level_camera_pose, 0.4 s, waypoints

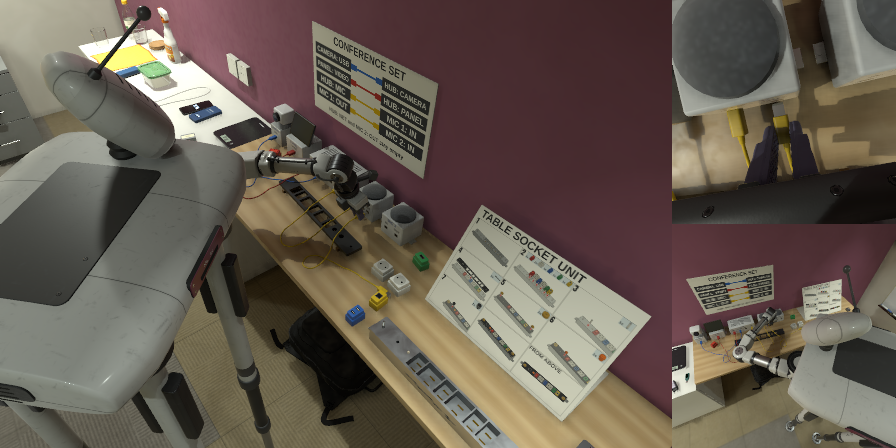R 70 966 1087, 26 94 21, 60 1 -80, 14. Base. Camera 1007, 0 68 73, 100 0 0
R517741522526594521560501420014 B500500500

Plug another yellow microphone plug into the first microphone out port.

R520741523526594521560501420000
